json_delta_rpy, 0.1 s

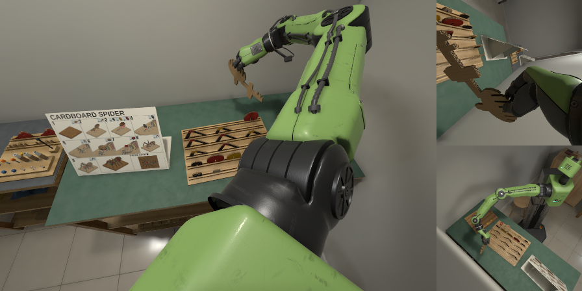R 437 -650 310, 58 -22 -79, 38 92 3, 1, tips 15 38 124, 23 54 125, 6 54 125, -10 43 55. Base. Head -52 58. Camera 93 -55 752, 33 -42 -85, -79 -62 0

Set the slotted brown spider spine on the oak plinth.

{"arm": {"grip": 0.00}, "base": {"forward": 0.0, "left": 0.0, "turn_left": -3.4}}
